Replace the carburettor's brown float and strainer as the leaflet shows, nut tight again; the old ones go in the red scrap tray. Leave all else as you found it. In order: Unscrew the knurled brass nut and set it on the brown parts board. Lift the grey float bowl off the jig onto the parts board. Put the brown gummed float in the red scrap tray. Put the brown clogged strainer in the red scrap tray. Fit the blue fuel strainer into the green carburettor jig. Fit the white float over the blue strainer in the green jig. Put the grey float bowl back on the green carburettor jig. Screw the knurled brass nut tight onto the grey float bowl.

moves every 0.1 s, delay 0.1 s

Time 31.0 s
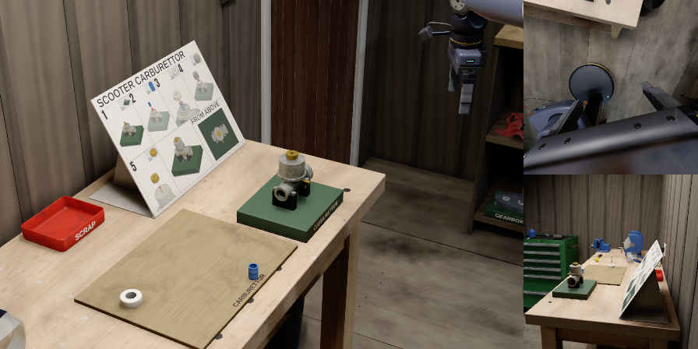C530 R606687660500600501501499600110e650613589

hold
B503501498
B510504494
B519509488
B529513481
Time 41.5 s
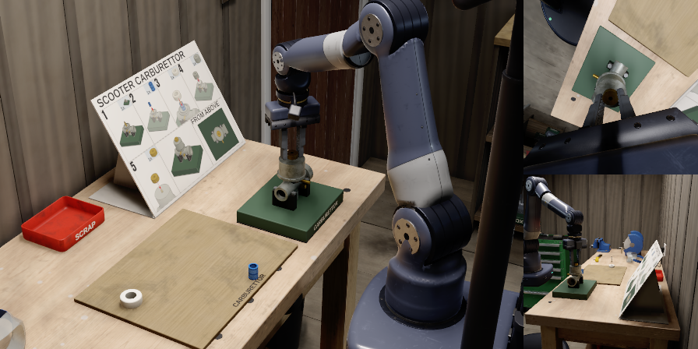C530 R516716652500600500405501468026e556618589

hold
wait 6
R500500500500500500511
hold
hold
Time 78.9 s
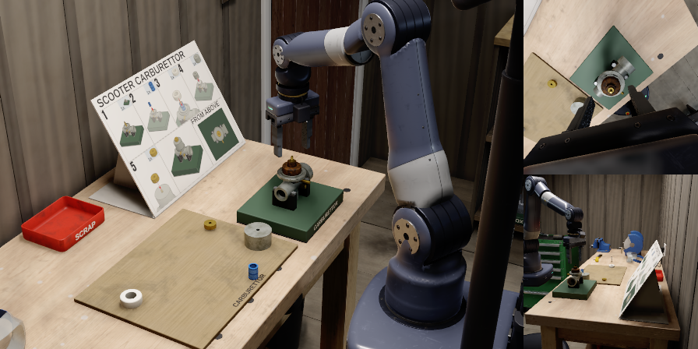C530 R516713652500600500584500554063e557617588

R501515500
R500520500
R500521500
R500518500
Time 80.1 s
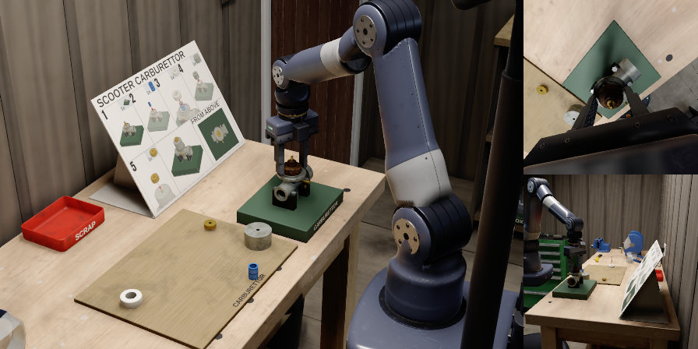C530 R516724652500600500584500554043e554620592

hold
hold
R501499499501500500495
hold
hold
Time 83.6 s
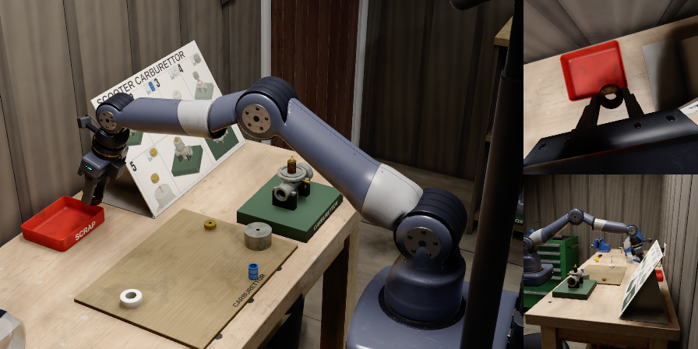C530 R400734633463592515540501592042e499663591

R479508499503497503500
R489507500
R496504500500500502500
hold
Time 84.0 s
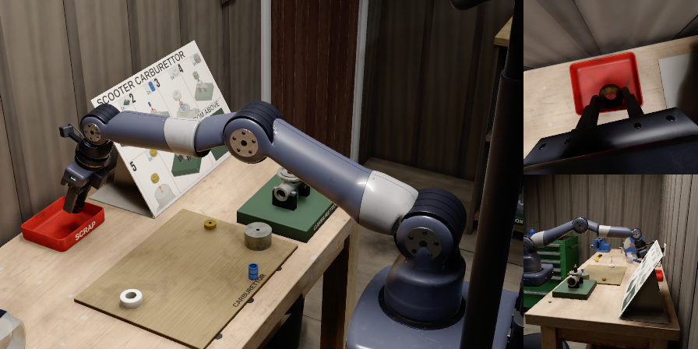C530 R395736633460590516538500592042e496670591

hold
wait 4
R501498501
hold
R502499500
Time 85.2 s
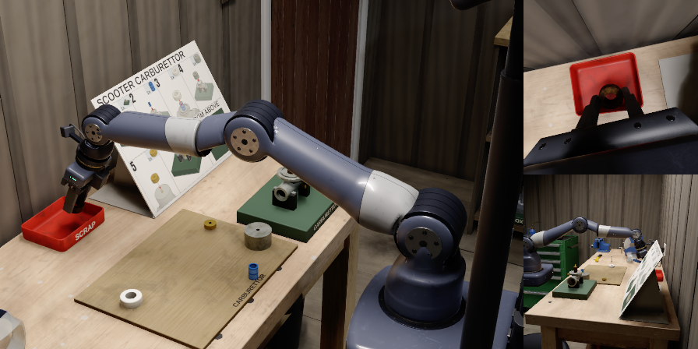C530 R395736633460590516538500592042e496670592

R501516500
R501517500
R501514500
R501509500500500500512
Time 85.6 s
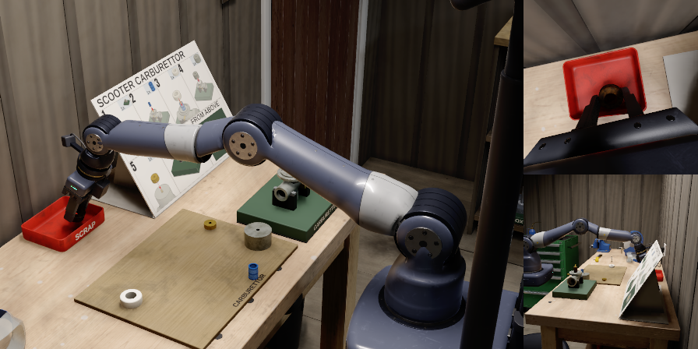C530 R395743633460590516538500592042e495673592

R501505500
hold
hold
hold
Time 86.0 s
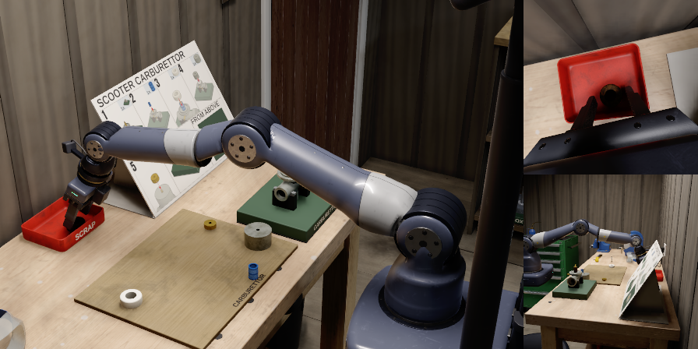C530 R395746633461590516538500592054e495674592

hold
R501490500
R502481500
R502475500
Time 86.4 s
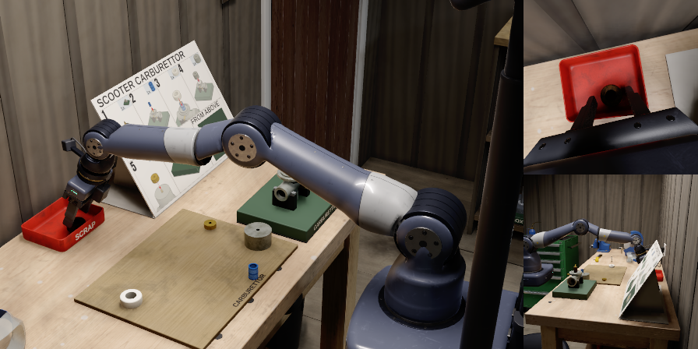C530 R396741633460590516538500592054e495672592

R505475500
R517477501499502499500
R533482503498504497497
R547484506496506496500
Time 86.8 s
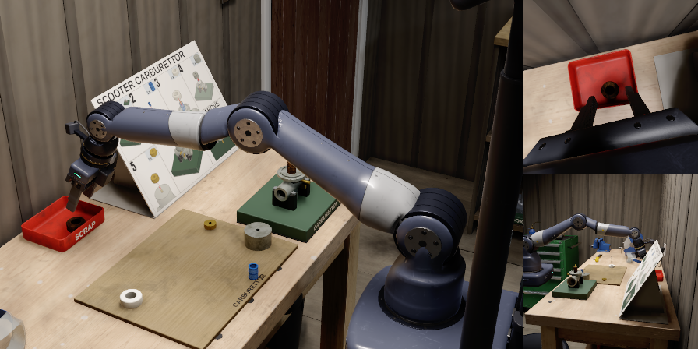C530 R402733634462591516541501591052e500661591

R556485507495507495500
R559485508495508495500
R561486508496509495500
R562486509496509494500
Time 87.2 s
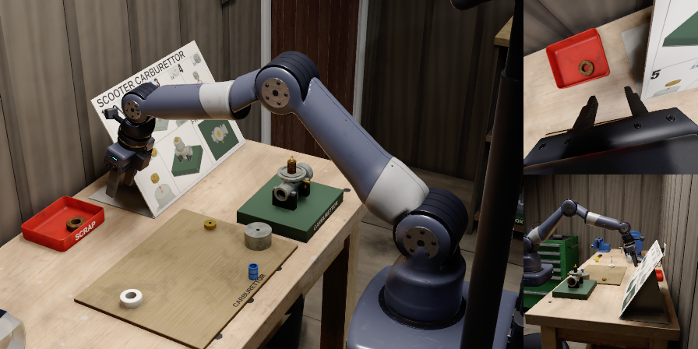C530 R427726637470594514552504586051e515642591

R561486510495508494497
R561486511495508494500
R562485511495509494496
R561485511495509495500
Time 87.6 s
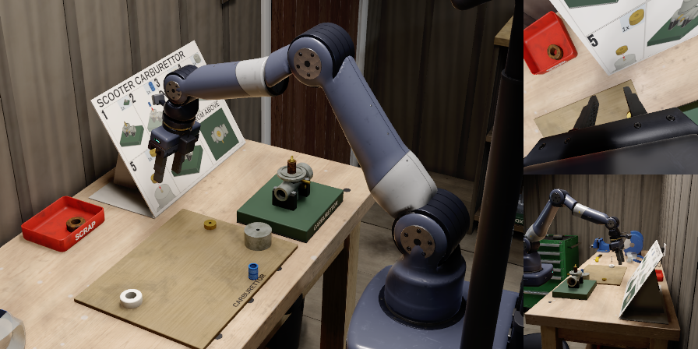C530 R453721642479597510562505578046e529630591

R561485512496509495500
R561486511496509494500
R561487511495509494500
R561489511496509494500
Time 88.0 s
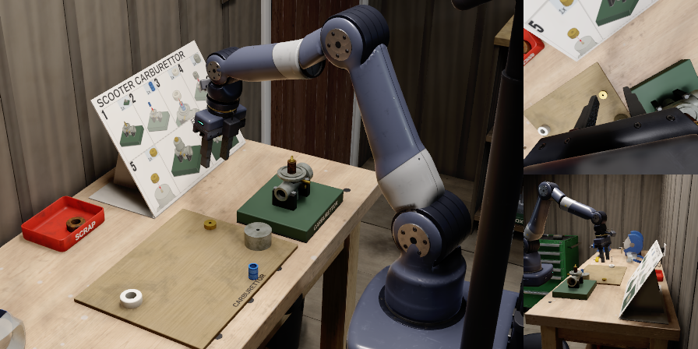C530 R479715646487599506572505569046e543622589

R561490510496509494497
R558492509496509494500
R553494508497508494500
R545497506498506495500
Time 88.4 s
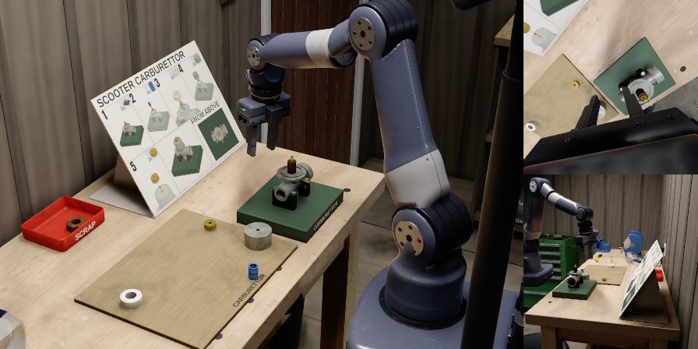C530 R504711650496600502581502559043e553618588

R536499505498505496500
R525502504499504497500
R515504502499502498500
hold
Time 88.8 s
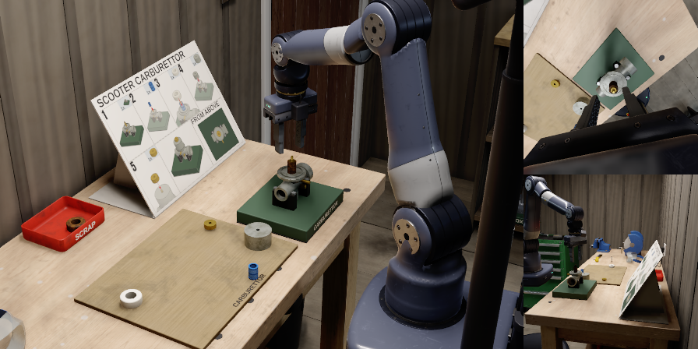C530 R515712652500600500584500554043e557617587

R502501500
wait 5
R500500499
hold
R500500500
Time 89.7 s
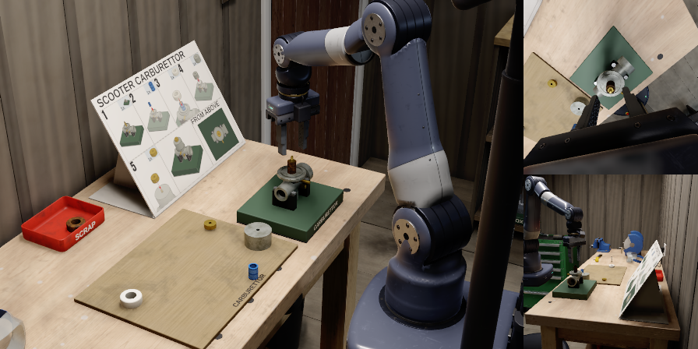C530 R516713652500600500584500554043e557617588

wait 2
R500506499
R500513499
R500518500
R501519500
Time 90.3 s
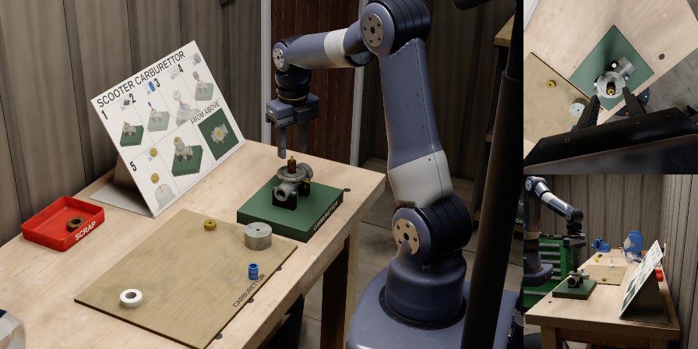C530 R516717652500600500584500554043e556618589

R501516500
R500510500
R500505499
hold
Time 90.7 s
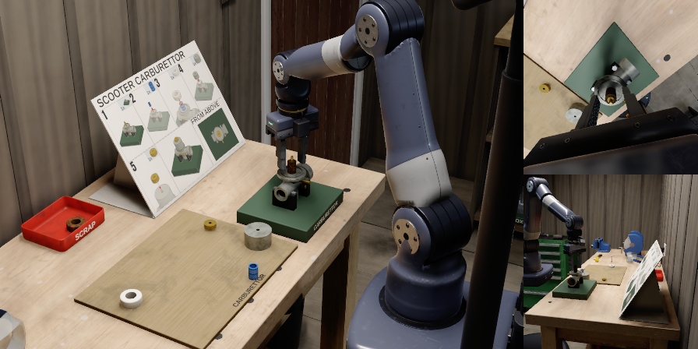C530 R516723652500600500584500554043e554619591

R501500500
R501500500500500500472
hold
hold
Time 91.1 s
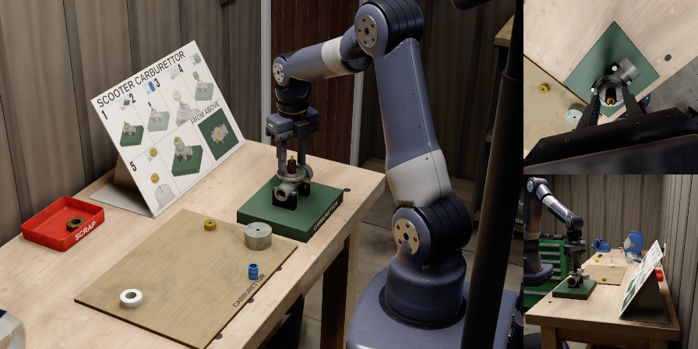C530 R516723652500600500584500554032e554619591

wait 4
R500499500500500500496
hold
hold
hold
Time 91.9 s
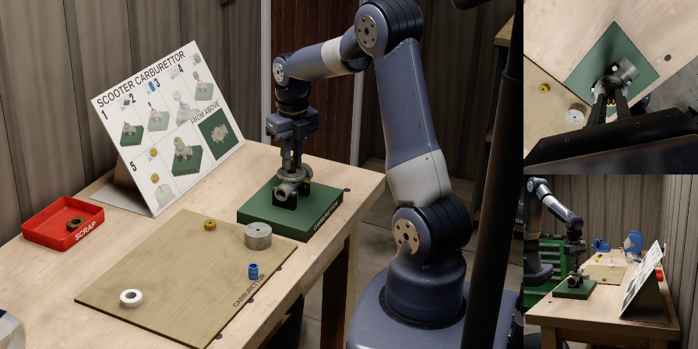C530 R516723652500600500584500554018e554619591

hold
R501492500
R501484500
R500479499
R499478499
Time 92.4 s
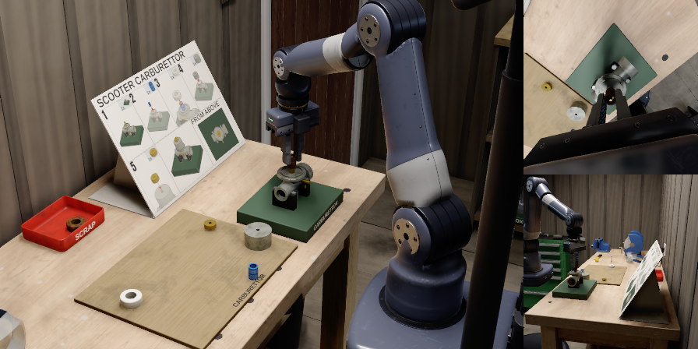C530 R516717652500600500584500554018e556618589

R497479499
R492482498501499501500
R478491494501497502500
R463500490501495503500
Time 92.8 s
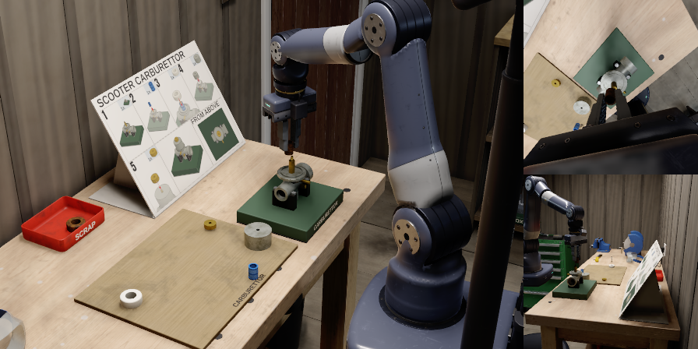C530 R511710650499600501583501556018e556617587

R451507488502493505500
R443510486503491506500
R440512485503491506500
R439514485503491506500
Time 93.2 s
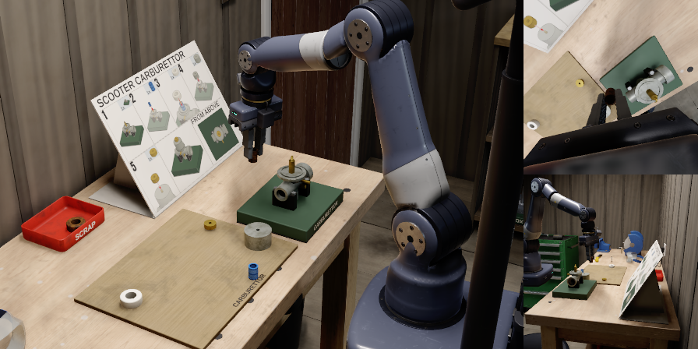C530 R487714645492600504576504565018e546620588

R441514486503491506500
R440515485503491506500
R441515485503491506500
R440515485504491506500
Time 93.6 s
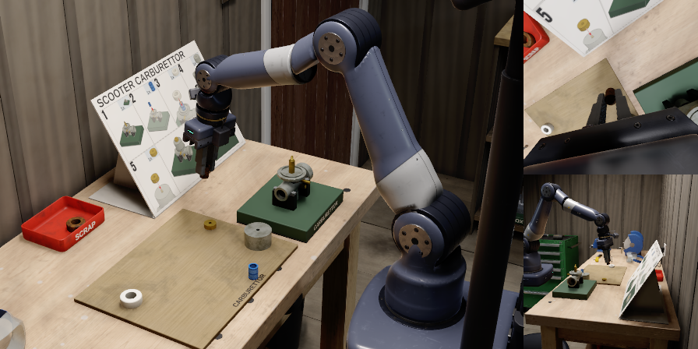C530 R461721638483598506566506575018e533627589

R440514486504492506500
R440513486504492506500
R440513486504491506500
R441512486505491505500
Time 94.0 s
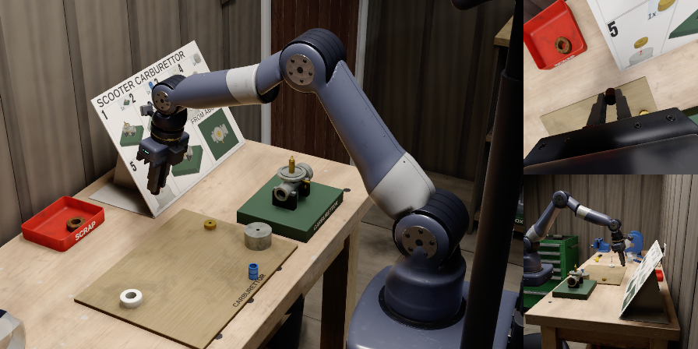C530 R435727632475596509555506583018e518637589

R440512486505491505500
R440512485505492506500
R444512487505492506500
R449512488505493505500
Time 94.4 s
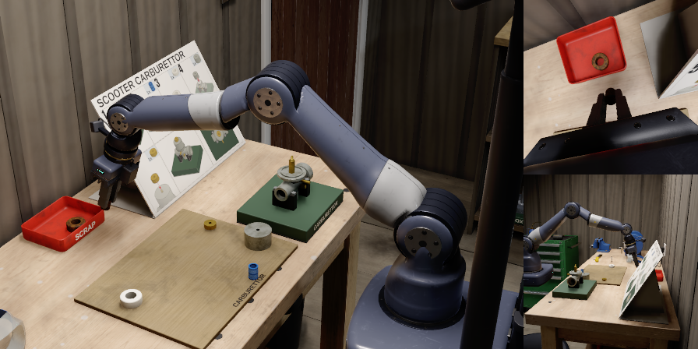C530 R409732626467594512544503590018e504653588

R457512490504494504500
R467511492503495503500
R479509496502497502500
R489508498501498502500
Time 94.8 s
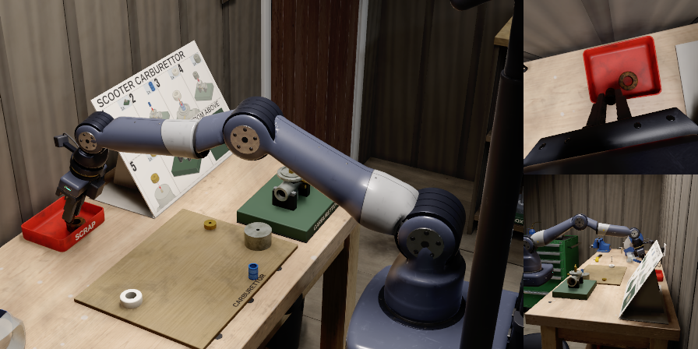C530 R394737622463592514537501593018e495669586

R496504499
hold
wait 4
R502499501
hold
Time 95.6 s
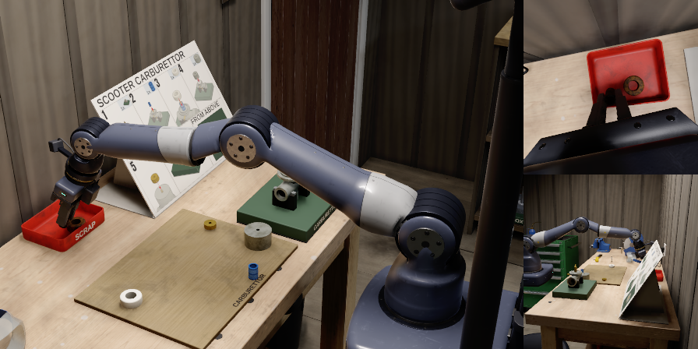C530 R392739622462591514536501593018e494670586

hold
hold
R501506500
R501514500
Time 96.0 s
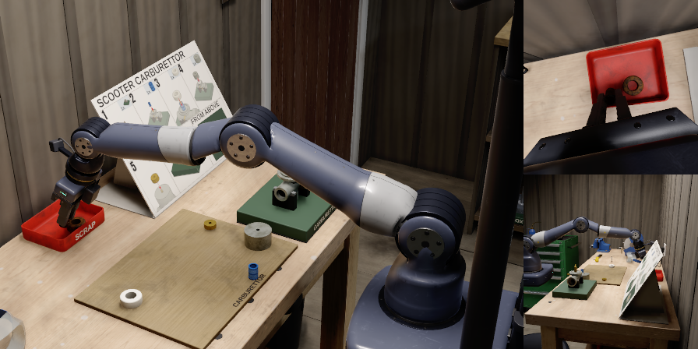C530 R393741622462591514536501593018e494671586

R501516500
R501512500500500500513
R501506500
hold
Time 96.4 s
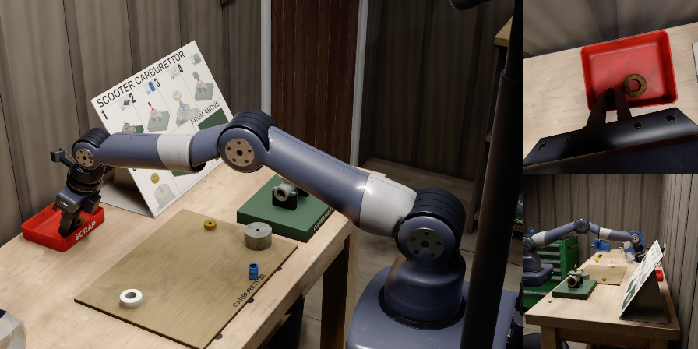C530 R393745622462591514536501593027e493673587

hold
hold
hold
R501490500
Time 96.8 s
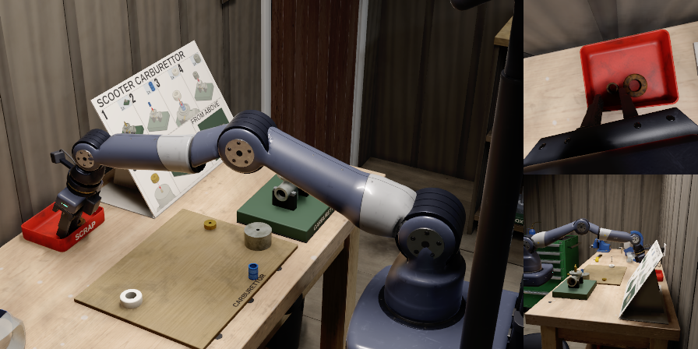C530 R393745622462591514536501593031e493673587

R502481500
R507478498
R515481495500500498503
R530487490499500496500
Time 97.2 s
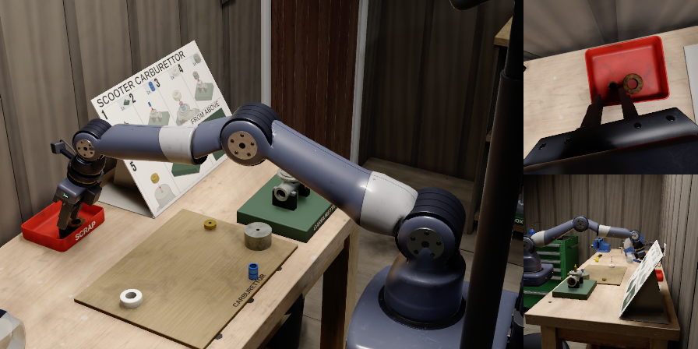C530 R395738621463592514536500593034e496666586

R545493485498500495500
R556496482498499494500
R560498480498499493500
R562500479497499493500
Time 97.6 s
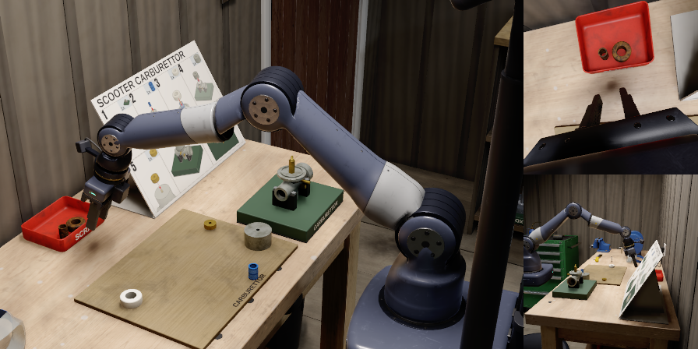C530 R417736613470595511535500593034e508645582

R564501478497499493503
R563501479497499492500
R562500479497499492500
R562499479497500492500
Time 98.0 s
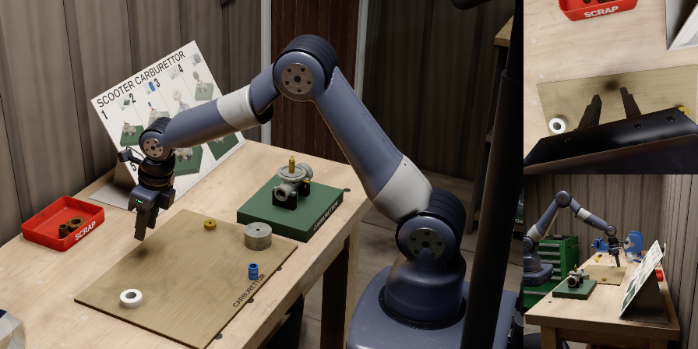C530 R444736604480598507534500594037e521630577

R563498478498500492500
R563498478498499492500
R562499478497499493503
R559500480497499493500
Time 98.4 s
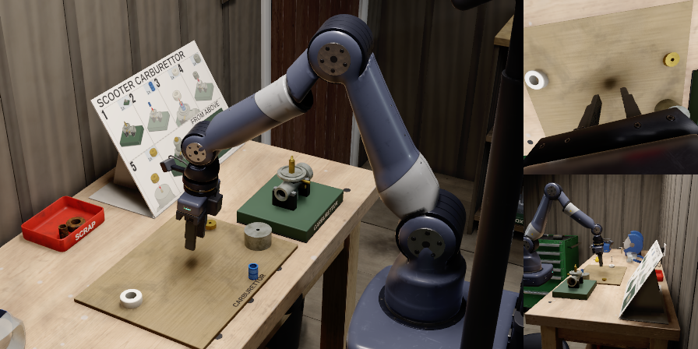C530 R471736594490599504533500594038e536621572

R555500482497499493500
R546502484498499494500
R536503488498500495500
R524505492
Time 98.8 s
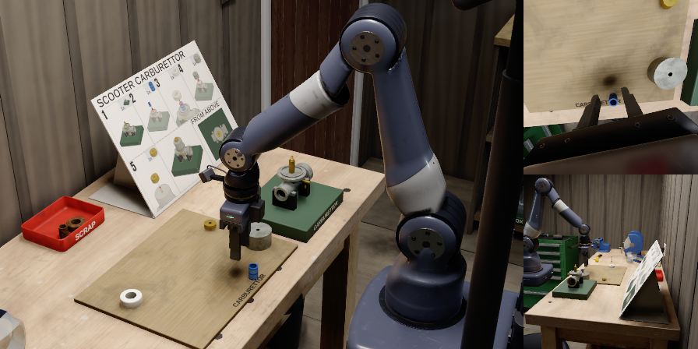C530 R491737587498600501532500595040e546616569

R514506496499500498500
R506504498
hold
hold
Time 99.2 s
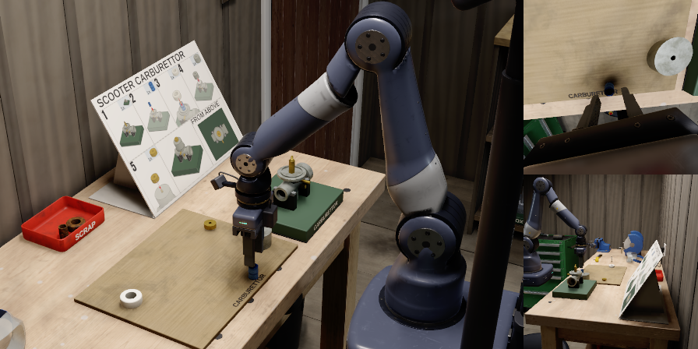C530 R495739586500600500532500595040e547616568

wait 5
R500500500
hold
hold
hold
R500509500
R500517499
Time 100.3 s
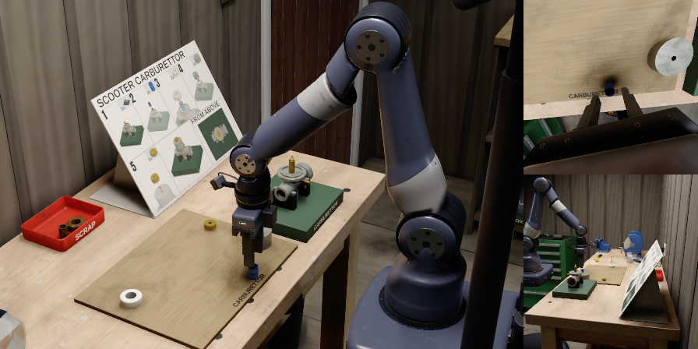C530 R494740586500600500532500595040e545616569

R500518498
R500515498
R500508499
R501502500
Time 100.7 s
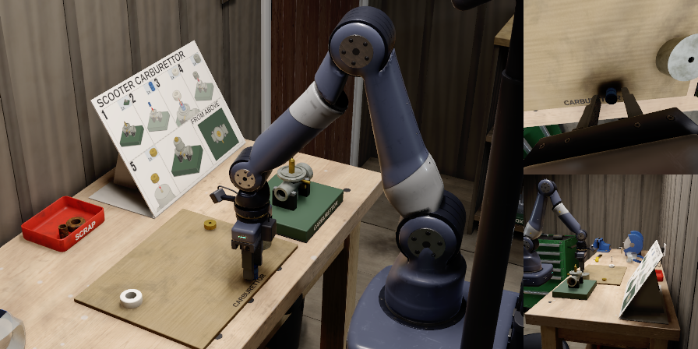C530 R494747585500600500532500595040e540618570

hold
R501500501500500500475
hold
hold
R500499500
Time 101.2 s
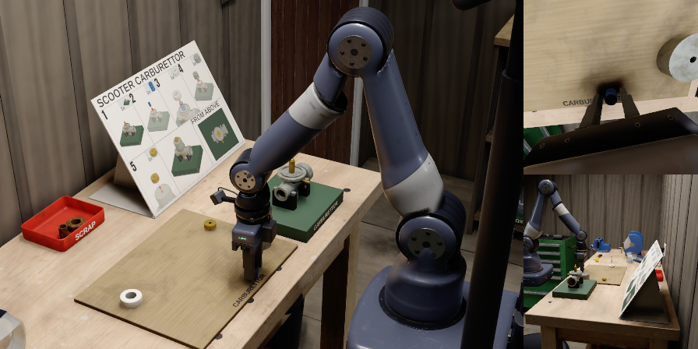C530 R494747585500600500532500595025e540618570

hold
hold
hold
R501500500500500500496
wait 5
R500492501
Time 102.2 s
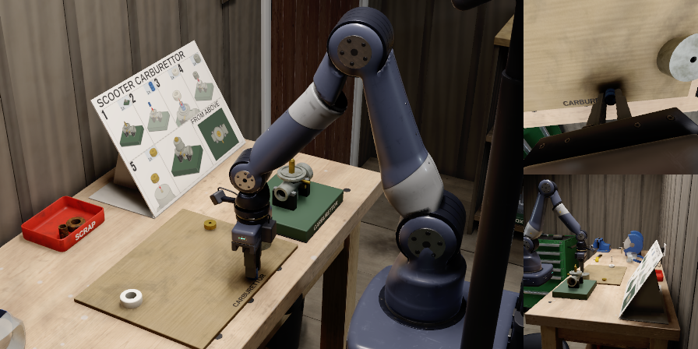C530 R494747585500600500532500595018e540618570

R501484503
R505479512500502500500
R508477523500504500500
R512475536500506500500
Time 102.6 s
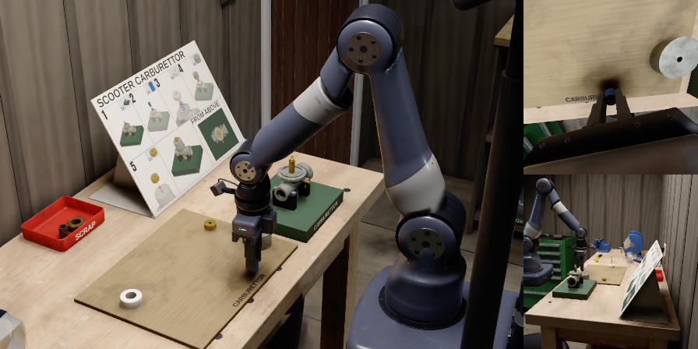C530 R495740589500600500534500594018e547616570

R515474545500508500500
R517474549500509500500
R517473549500509499500
R517472550501509499500
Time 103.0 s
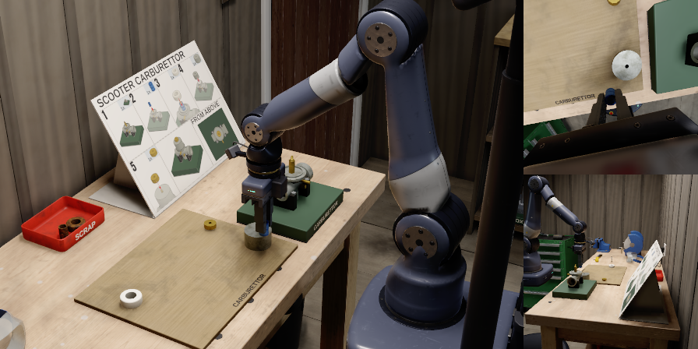C530 R501729608499600499545501589018e555614573

R517472550501509499500
R517473550501509500500
R517474550500509500500
R516478547500509499500
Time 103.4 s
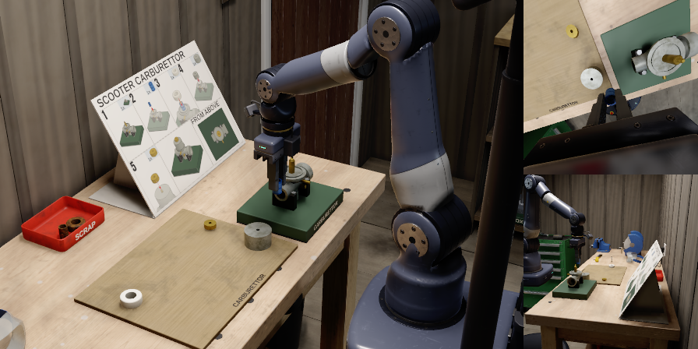C530 R509717629499600500557501582018e559614578

R514483544501508499500
R511489538501506500500
R509494530501505500500
R506499520
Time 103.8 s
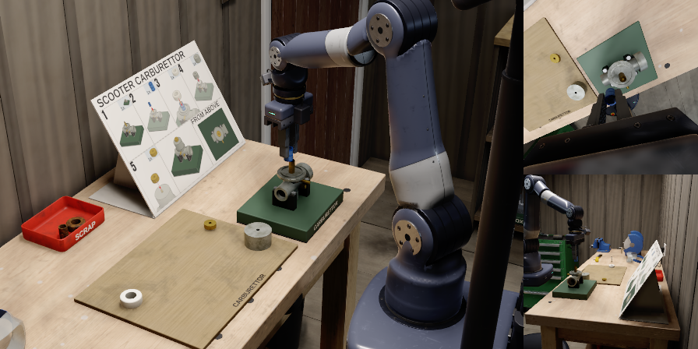C530 R514710647500600500565501576018e558616585

R504503511500502500500
R502503505
hold
hold
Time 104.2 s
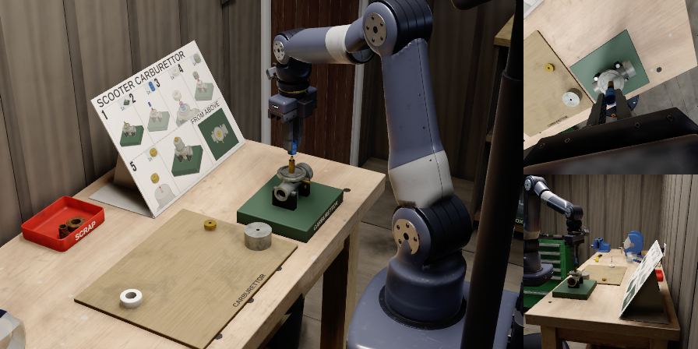C530 R516711652500600500567500574018e557617587

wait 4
R500499499
hold
hold
hold
R500503500
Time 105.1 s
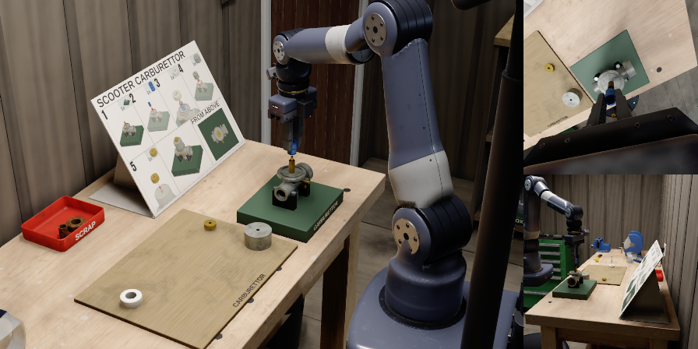C530 R516711652500600500567500574018e557617587

R500507500
R500510500
R501510499
R501511499
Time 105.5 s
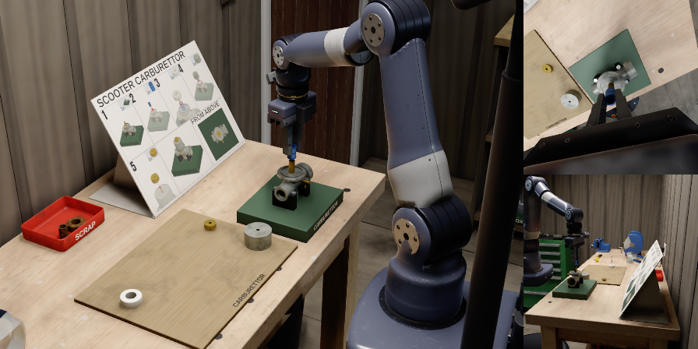C530 R516715652500600500567500574018e556618588

R500512500
R500514500
R500514500
R501512500
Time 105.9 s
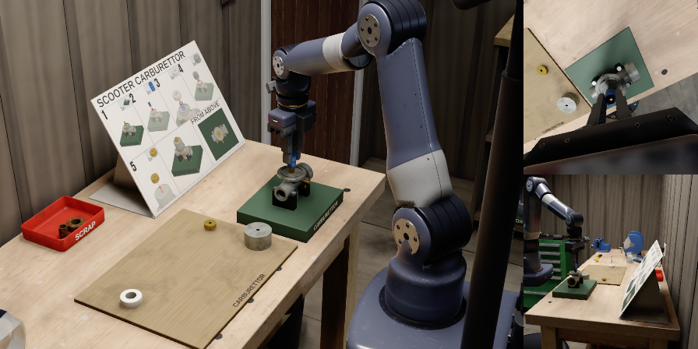C530 R515720652500600500567500574018e555619591

R501509500
R500505499
hold
hold
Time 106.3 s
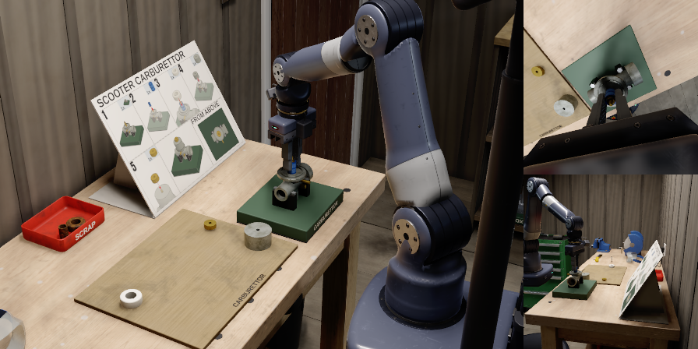C530 R515723652500600500567500574018e554619591

hold
R500500500500500500513
hold
hold
hold
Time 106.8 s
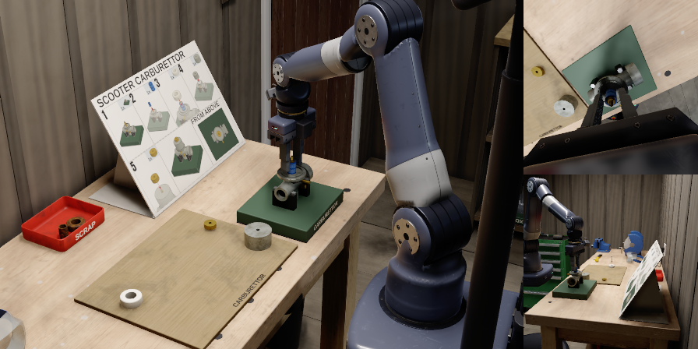C530 R515723652500600500567500574031e554619591

R501495499
R501487499
R500480499
R499475498
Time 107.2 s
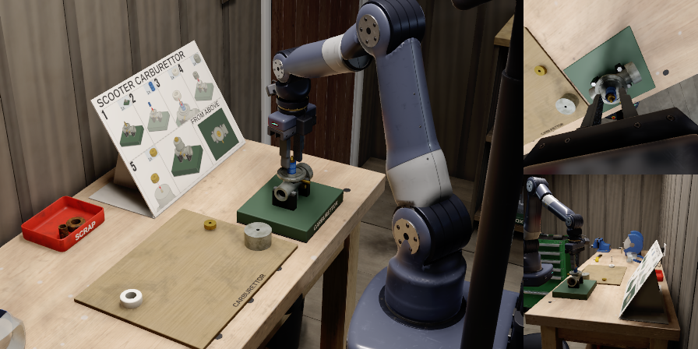C530 R515718651500600500567500574031e555618589

R492477491500498499504
R482484480501495499500
R472492469501493499503
R465500461501491499500
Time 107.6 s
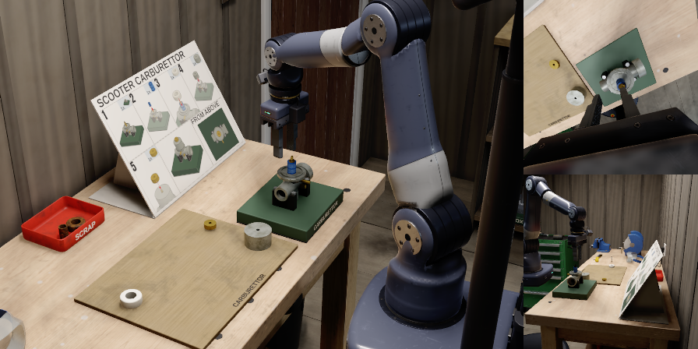C530 R508711644501600501563499578038e555616583

R461505457501490499503
R460508457500490499500
R460512458500490500503
R460514458500490501500
